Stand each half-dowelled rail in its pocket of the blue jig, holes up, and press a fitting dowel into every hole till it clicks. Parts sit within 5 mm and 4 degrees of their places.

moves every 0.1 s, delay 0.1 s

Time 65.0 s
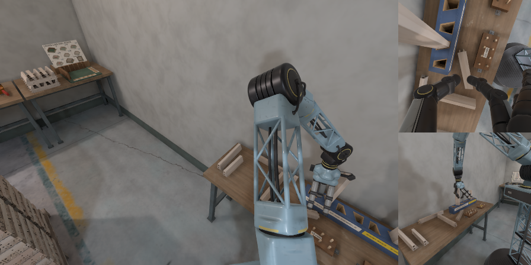C540 R654700380513599492448500414010t500480676i530624657m500514678r470624657e557559368

R500499500m500495500
Rt500504500m500495500
R499500500t500501500m500504500
R496505501500499500500t500496500m500509500
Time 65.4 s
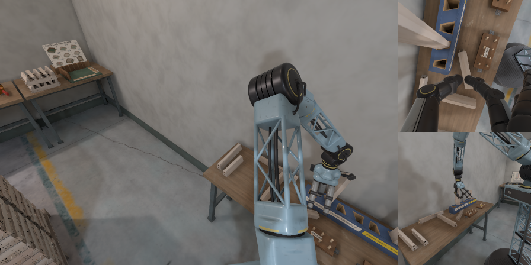C540 R654700380513599492448500414001t500484676i530624657m500509678r470625657e557559368

R490512503500498500500t500492500m500512500
R482519506499496500500t500489500m500512500
R477524507499494499500t500488500m500512500
R475527508499494499500t500488500m500512500
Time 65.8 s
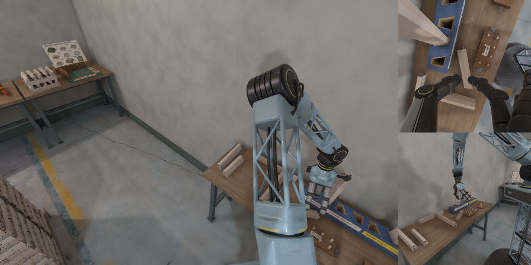C540 R650704381513599492451499413017t500479676i530624657m500519678r470625657e555560369

R475528508500494500500t500487500m500513500
R475528507500494500500t500487500m500512500
R474527508500494500500t500488500m500511500
R474527508499494500500t500492500
